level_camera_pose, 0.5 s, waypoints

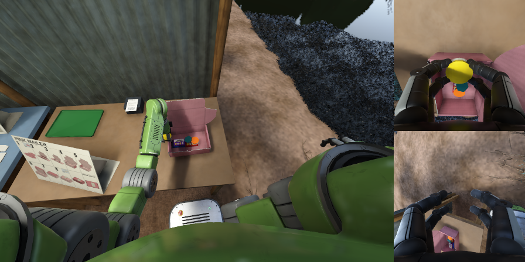R 541 528 224, 11 87 49, 12 47 -87, 43, tips 18 -30 146, 18 30 147, -18 30 147, -18 -29 147. L -178 720 405, -1 100 0, -13 0 99, 26, tips 19 20 145, 18 -22 145, -18 -22 146, -18 21 145. Base. Camera 853, 0 85 52, 100 0 0
R635632306511587549512547413043t500500500i500500500m500500500r500500500 L456680351499600500487500599026t500500500i500500500m500500500r500500500 B500500500

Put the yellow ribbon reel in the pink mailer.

R635632306511587548511547412044i500501500r500499499 L470695355500600500487500599012t498479491i503533484m503535481r503469486
